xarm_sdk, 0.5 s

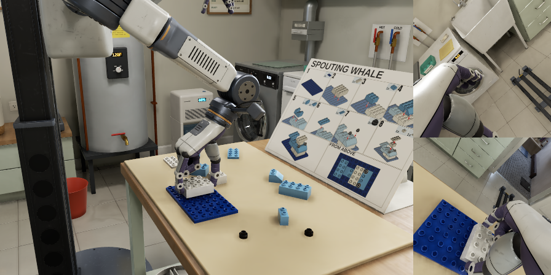R 270 -556 44, 1 0 -100, -98 -18 -1, 39, tips 15 10 125, 15 83 126, 7 45 62, -10 42 56, -22 42 51. L 560 255 400, 0 0 -100, -100 0 0, 96, tips 15 12 123, 21 -106 124, 4 -106 125, -13 -107 122, -28 -104 102. Base. Camera 93 -1267 390, 25 92 -31, 96 -27 0
right.set_servo_cartesian([269.5, -555.6, 44.1, -179.6, -0.2, -79.4])
right.set_gripper_position(345)
right.move_thumb(14.9, 10.1, 124.6)
right.move_index(14.7, 83.0, 125.6)
right.move_middle(6.5, 45.2, 62.3)
right.move_ring(-9.7, 42.2, 56.0)
right.move_little(-22.0, 41.7, 50.7)
left.set_servo_cartesian([560.0, 255.3, 400.2, -180.0, 0.0, -89.9])
left.set_gripper_position(850)
left.move_thumb(15.1, 12.0, 123.1)
left.move_index(21.1, -105.7, 124.2)
left.move_middle(4.0, -106.2, 125.3)
left.move_ring(-12.5, -106.9, 121.5)
left.move_little(-28.1, -104.4, 102.2)
base.move(0.0, 0.0, 0.0)

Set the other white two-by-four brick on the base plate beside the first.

right.set_servo_cartesian([268.5, -550.7, 41.9, -179.6, -0.2, -79.9])
right.set_gripper_position(208)
right.move_thumb(16.1, 29.7, 122.6)
right.move_index(16.2, 64.4, 123.7)
right.move_middle(6.6, 45.2, 62.3)
right.move_ring(-9.8, 42.4, 55.9)
right.move_little(-21.7, 41.7, 50.6)
left.set_servo_cartesian([560.5, 255.3, 400.0, -180.0, 0.0, -89.9])
base.move(0.1, 0.0, 0.0)
